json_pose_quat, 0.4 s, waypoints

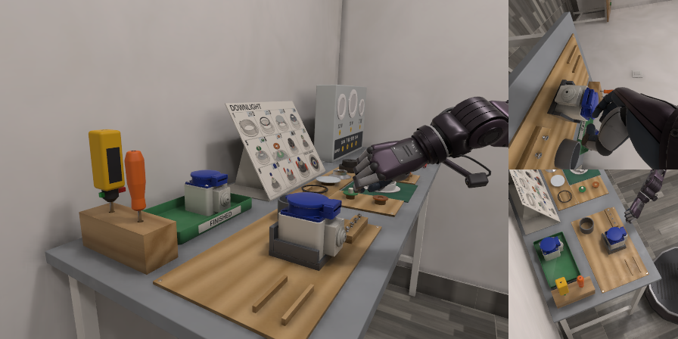R 470 -101 117, 71 0 -70, 9 99 9, 6, tips 14 26 89, 15 53 91, 5 37 62, -9 34 55, -18 33 50. Base. Camera 131 372 283, 80 -56 -23, -57 -82 0
{"arm": {"position": [0.470, -0.101, 0.117], "rotation": [0.385, 0.056, 0.921, 0.024], "gripper": 0.006, "thumb": [0.014, 0.026, 0.089], "index": [0.015, 0.053, 0.091], "middle": [0.005, 0.037, 0.062], "ring": [-0.009, 0.034, 0.055], "little": [-0.018, 0.033, 0.050]}, "base": [0.000, 0.000, 0.000]}

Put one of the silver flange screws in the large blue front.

{"arm": {"position": [0.498, -0.143, 0.113], "rotation": [0.187, 0.212, 0.959, 0.033], "gripper": 0.009, "thumb": [0.014, 0.024, 0.090], "index": [0.015, 0.055, 0.092], "middle": [0.005, 0.036, 0.063], "ring": [-0.009, 0.034, 0.056], "little": [-0.017, 0.032, 0.050]}}
